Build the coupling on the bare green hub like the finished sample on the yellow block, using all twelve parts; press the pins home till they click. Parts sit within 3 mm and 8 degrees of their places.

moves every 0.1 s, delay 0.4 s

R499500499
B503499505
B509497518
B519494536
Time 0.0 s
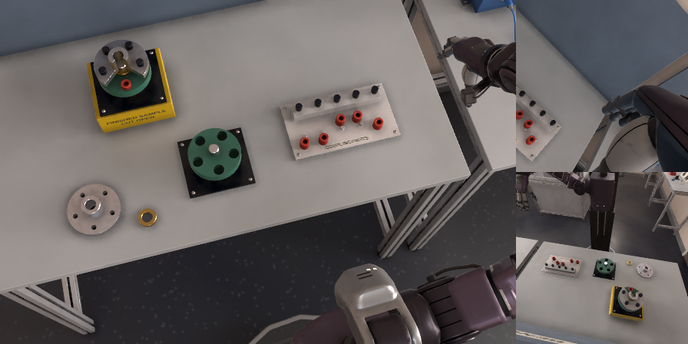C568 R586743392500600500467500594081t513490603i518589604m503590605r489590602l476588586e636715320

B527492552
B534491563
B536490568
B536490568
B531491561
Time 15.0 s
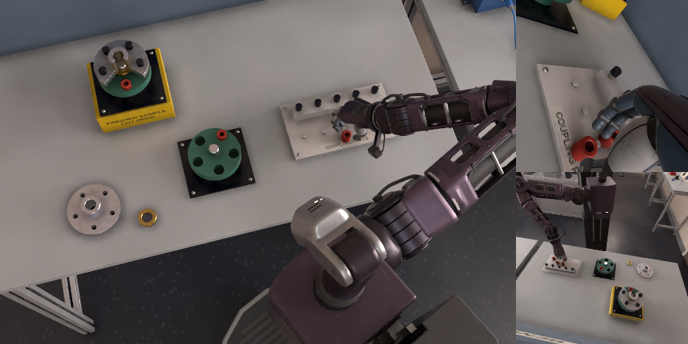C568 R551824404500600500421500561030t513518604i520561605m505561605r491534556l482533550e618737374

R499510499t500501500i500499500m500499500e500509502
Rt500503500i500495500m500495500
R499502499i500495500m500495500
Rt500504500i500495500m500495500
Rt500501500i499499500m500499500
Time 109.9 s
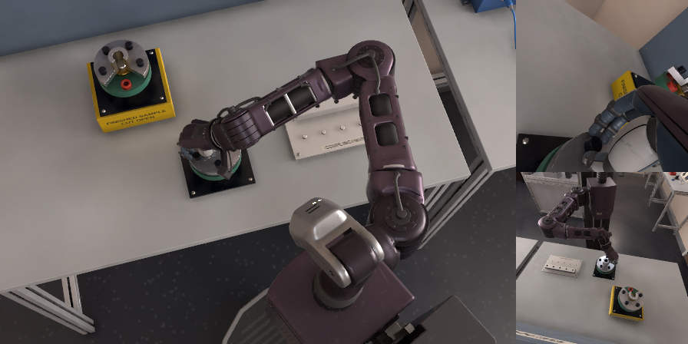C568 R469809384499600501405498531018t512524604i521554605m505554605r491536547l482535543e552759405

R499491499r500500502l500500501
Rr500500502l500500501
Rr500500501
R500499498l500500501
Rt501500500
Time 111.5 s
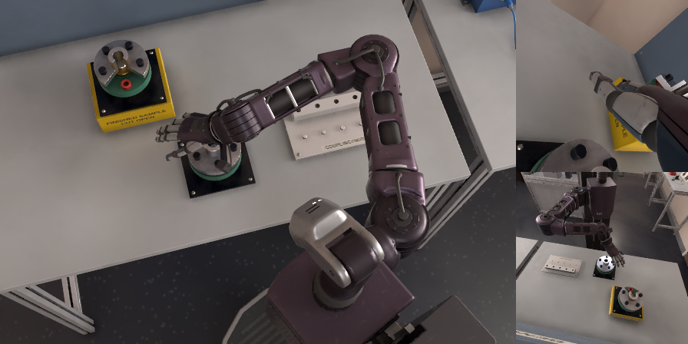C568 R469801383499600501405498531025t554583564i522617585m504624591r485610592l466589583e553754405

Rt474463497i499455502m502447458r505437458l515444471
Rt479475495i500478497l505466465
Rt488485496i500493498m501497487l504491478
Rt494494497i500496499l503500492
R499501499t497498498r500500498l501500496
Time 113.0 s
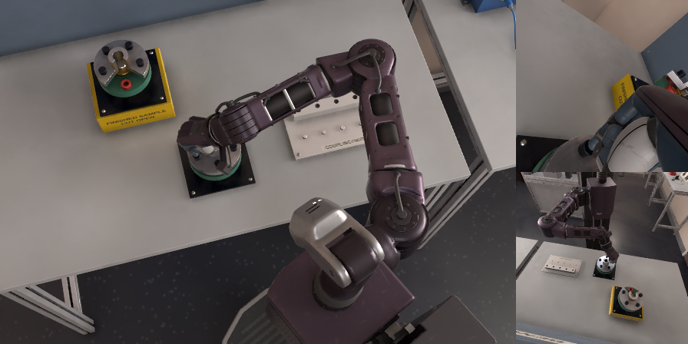C568 R468807384499600500404499529000t518537567i515539604m505537562r491534556l481532550e552758405

R504489498i499506502
R513489494i499506502
R523494490i500501500
R529499487
R527501488i500499500
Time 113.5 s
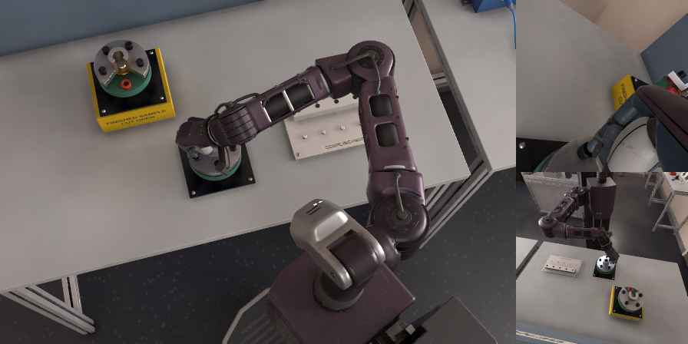C568 R468807384499600500404500529000t518537567i515539604m505537562r491534556l481532550e552756405

R516504492
R506509497
R499513499
R497514500
R498513500
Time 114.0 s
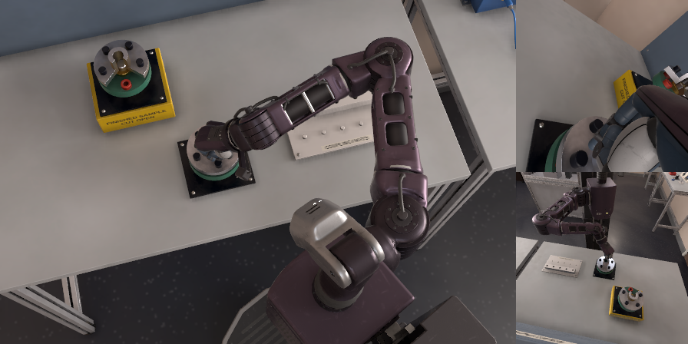C568 R479805380499600500404499529000t518537567i515539604m505537562r491534556l481532550e562757405

hold
Ri499506502
Ri499507503
R501508499i498509503
R502499498i498510504
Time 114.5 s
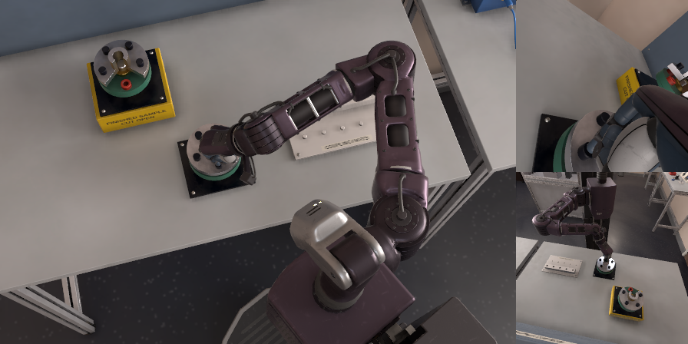C568 R479808380498600501404498529000t518537567i515535603m505537562r491534556l481532550e561759405

R503489500i498511504e502490500
R508489509e512488499
R515494517i500501500
R520499521i501496499
R519501520
R511505512i500497499
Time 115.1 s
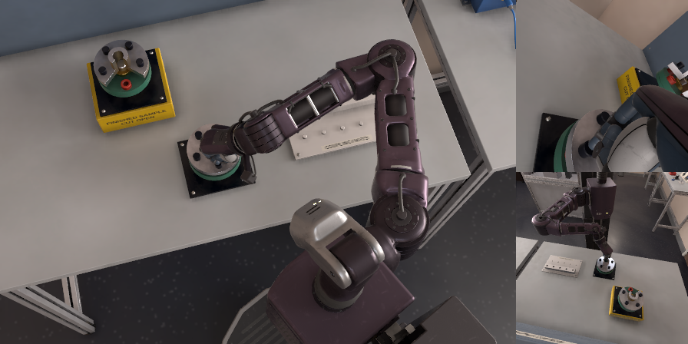C568 R480805380500600500404500529000t518537567i514544606m505537562r491534556l481532550e563756405

R503509504
R498512500
R497513500i500499500
R499513499i500501500
hold
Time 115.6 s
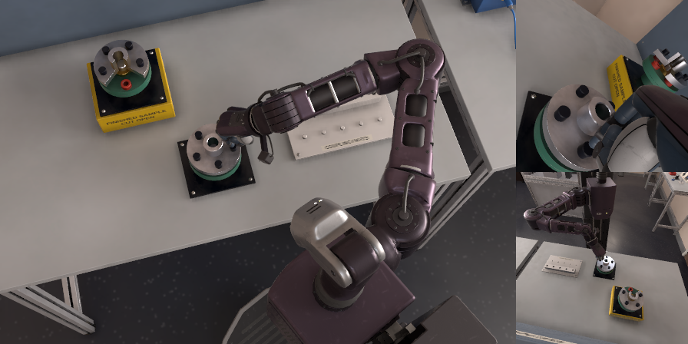C568 R488806389500600500404500529000t518537567i514541605m505537562r491534556l481532550e574755403

Ri499505502
hold
Ri499506503
Ri499508503
hold
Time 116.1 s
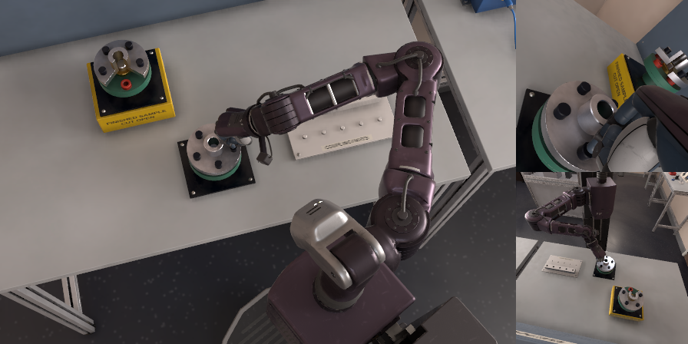C568 R486808390499600501404498529000t518537567i515535602m505537562r491534556l481532550e573757404

Ri498511503
R500507499i498511503
R500497499i498512504
R497489502i498512503
R491490512i499508502
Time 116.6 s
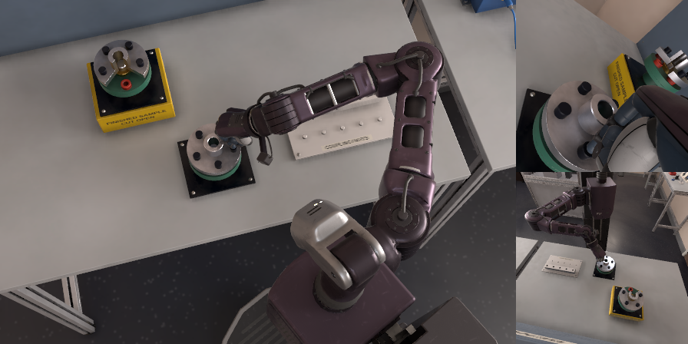C568 R487808389499600500404499529000t518536568i515535603m505537562r491534556l481532550e573757404

R486494520i500498500
R485499523i501496499
R487502520e493496502
R493506511
R497509503
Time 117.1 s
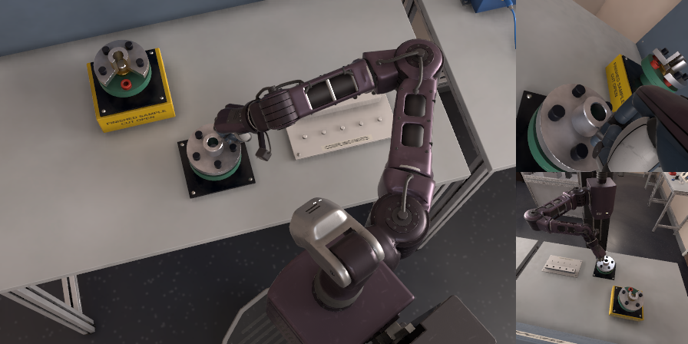C568 R485805393500600500404500529000t518537567i514544606m505537562r491534556l481532550e572755404

R498512499
R498513499
R499513499
Ri499503501
hold
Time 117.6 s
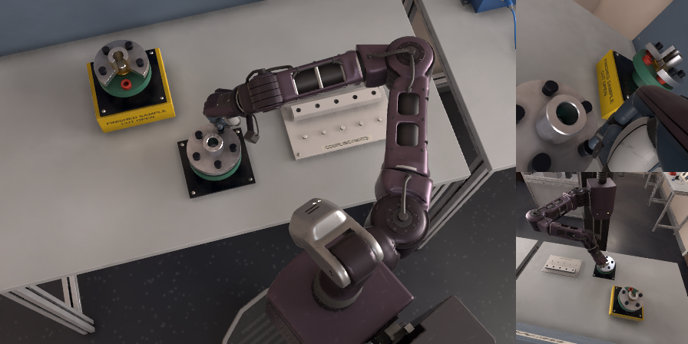C568 R480807400500600500404500529000t518537567i515539604m505537562r491534556l481532550e569755404

hold
Ri499506502
R501507498
R501497498i498507502
R498489497i498509503
R486489495
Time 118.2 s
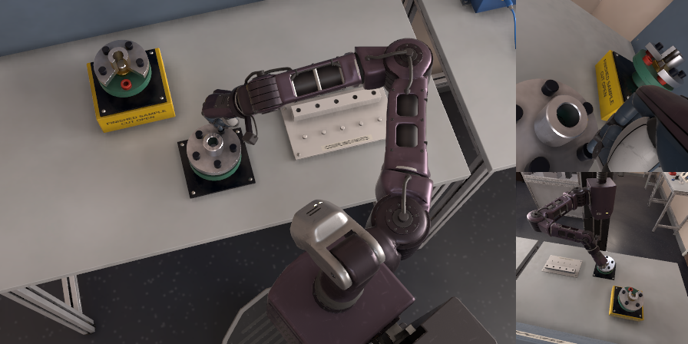C568 R480808400498600501404498529000t518537567i515535603m505537562r491534556l481532550e568756405

R476495491i500499500
R472500490
R476502491
R486505495
R495509498i500499500
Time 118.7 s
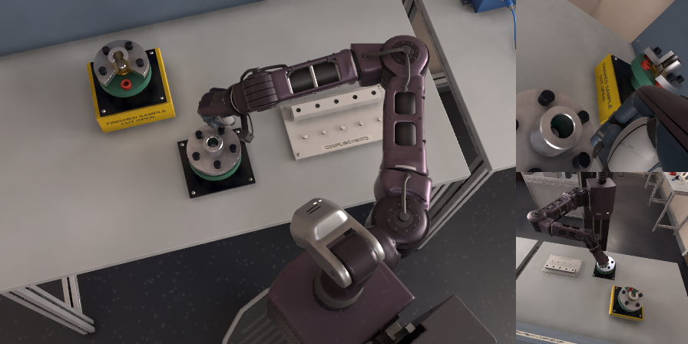C568 R475805398500600500404500529000t518537567i514544606m505537562r491534556l481532550e563754405

R499513500
R498513499
R499513499
hold
R502511498
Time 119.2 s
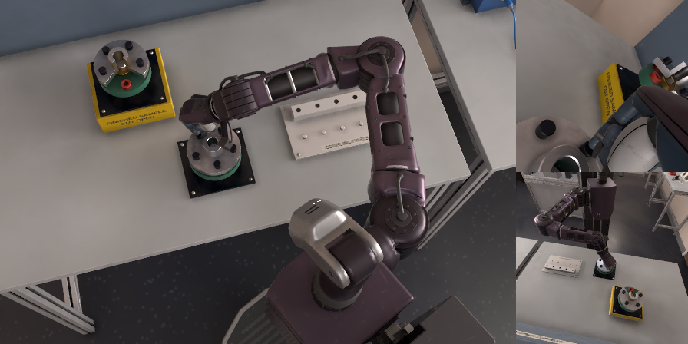C568 R468807396499600500404499529000t518537567i514540605m505537562r491534556l481532550e556756405

Ri499503501
R502508498i499504501
R502497498
R504484499500498498500e505486501
R511471502500494499500
R523467504500490500500i500499500
R539479508500487500500
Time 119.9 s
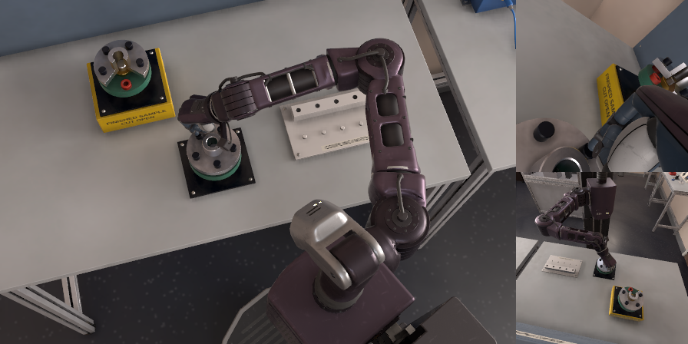C568 R468808397499600500404499529000t518537567i515539604m505537562r491534556l481532550e556757405

R551492511500485500500
R556499513500484500500
R555500513500484500500
R553500513499485500500e547500481
R548500511499486499500
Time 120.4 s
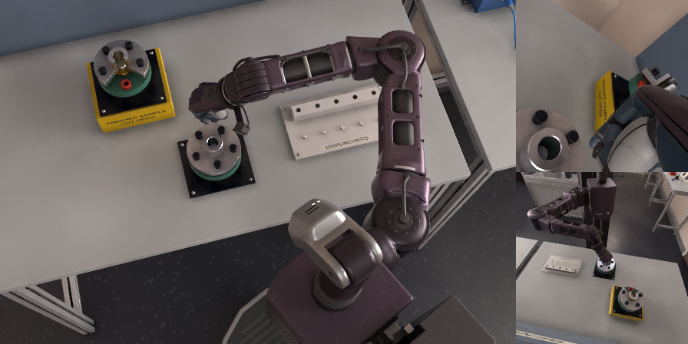C568 R477797399500600500401500517000t518537567i514541605m505537562r491534556l481532550e566750405

R537500508500489499500
R524501505500493499500
R511500503
R503500501500499500500
hold
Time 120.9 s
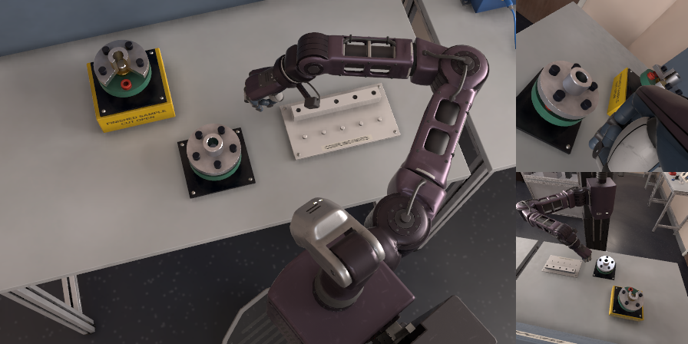C568 R506797406499600500401499488000t518537567i514540605m505537562r491534556l481532550e595752396

hold
hold
hold
hold
R499500499
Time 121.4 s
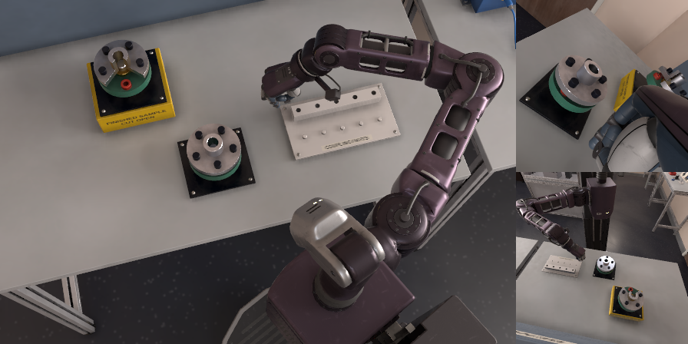C568 R511797407500600500401500484000t518537567i514540605m505537562r491534556l481532550e597752395

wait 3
Rt500500503i500504501m500500501
Rt499497519i499513503m499502513r500498507l500499502
Rt497480534i500530503m499512530r500504527l501497515
Rt495460533i502543500m498538540r498530544l498513536
Rt496456518i503537497m499549529r499555538l495544537
Rt498473503i502522496m499541512r501546520l493554521
Rt499487497i502510497m500518501r498525504l497539502
Rt500494499m500508500r499511498l500517495
Rm500503500r499507498l501508496
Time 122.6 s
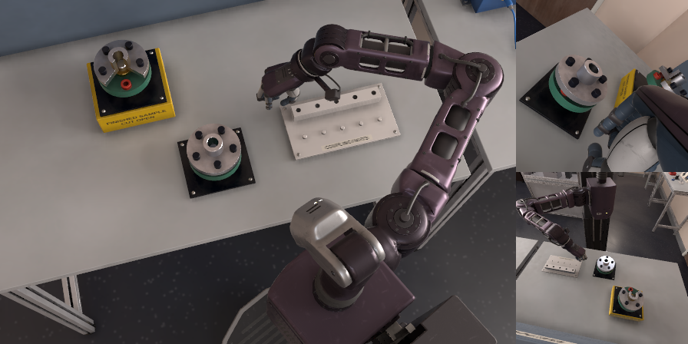C568 R511797408500600500401500484023t515521601i514565608m504548593r491538583l482530567e597752395

Rt500498500
hold
Rr500501500
hold
hold
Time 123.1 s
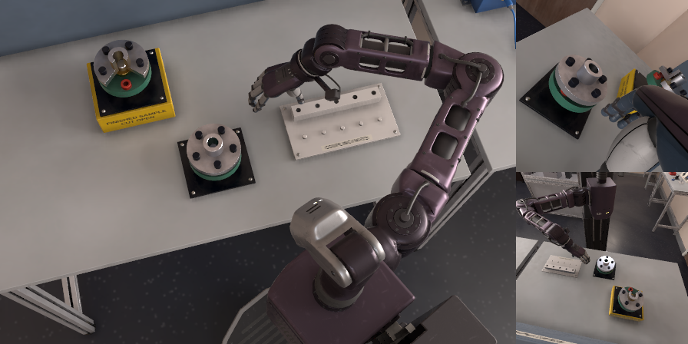C568 R511797408500600500401500484081t513490603i517587605m503589606r490589602l476586587e597752395

hold
hold
hold
hold
hold
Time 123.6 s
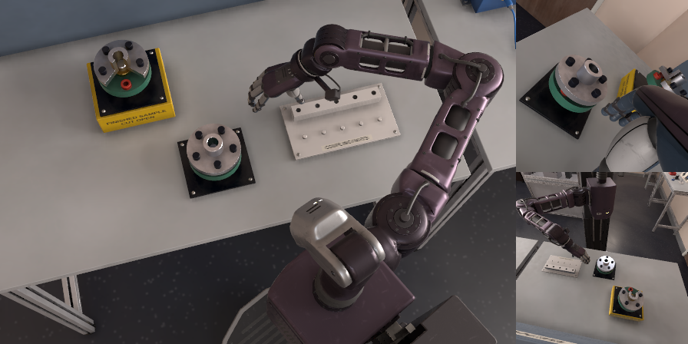C568 R511797408500600500401500484081t513490603i517587605m503590605r490590602l476587586e597752395

hold
hold
hold
hold
hold
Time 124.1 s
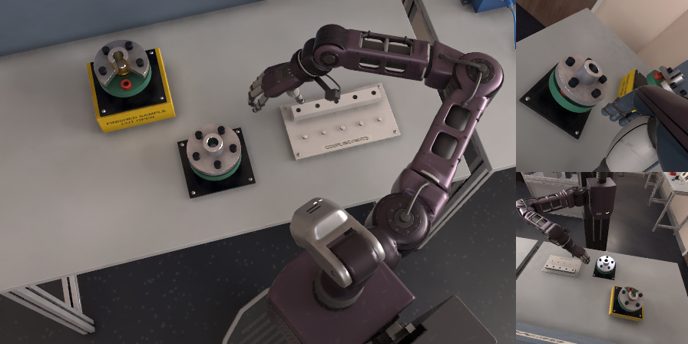C568 R511797408500600500401500484081t513490603i517587605m503590605r490590602l476587586e597752395

done
